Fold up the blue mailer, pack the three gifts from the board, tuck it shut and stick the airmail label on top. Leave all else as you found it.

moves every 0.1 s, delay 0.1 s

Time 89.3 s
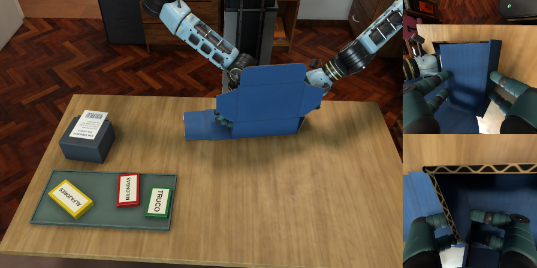C546 R519700448492600499599508508000t519493607i519506606m481506606r481492607e468609485 L564680452430572495571570505063t518540622i519461622m481455624r481540622e654612503

L493508500502500485500t501499501i500502497m500506496r500499501e486487480
L494510500502500481500t500493499i500508499m500513500r500490499
L494511500502500480500t500492498m500512500r500490498
L495512500502500479500m500509501r500490498
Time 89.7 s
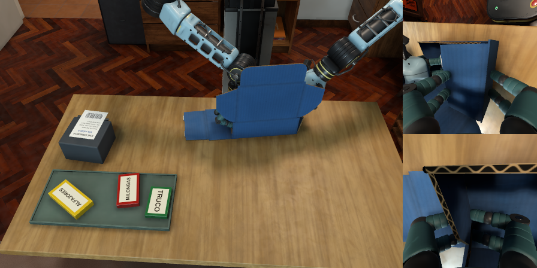C546 R519700448492600499599508508000t519493607i519506606m481506606r481492607e467609485 L562683452444583496583556506059t519539623i519464621m481459624r481539623e650608497

L495513499501500479500t500496499m500505500
L497515500501500479500r500495499
L498516499501500480500
L499516500498499481500
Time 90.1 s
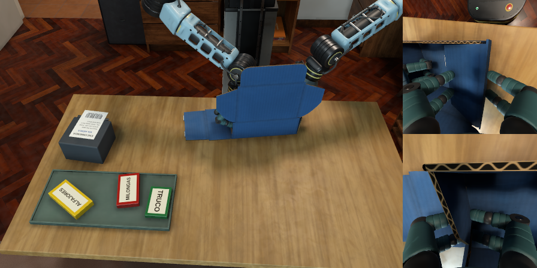C546 R519700448492600499599508508000t519493607i519506606m481506606r481492607e467609485 L562688452466594497594534507050t519535622i519468621m481465625r481534622e641605489

L501515501494499482500
L502512501491499485500i500501500r500498500
L503510500490499488500t500500499i500501499m500503499r500498499
L503508500489499491500e489495494
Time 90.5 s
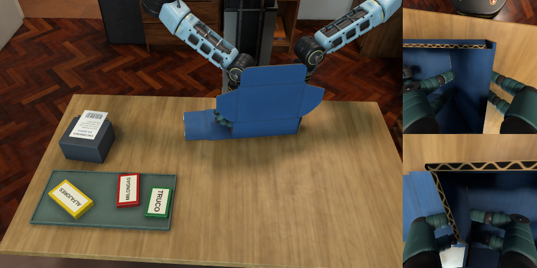C546 R519700448492600499599508508000t519493607i519506606m481506606r481492607e467609485 L562692452485598490599515506049t519534622i519468621m481466625r481532622e634604484

L503507501489499492500m500502499e490497495
L503506501489499493500t500500499i500501499m500501499
L503506501489499493500r500500499
L503506500488499493500
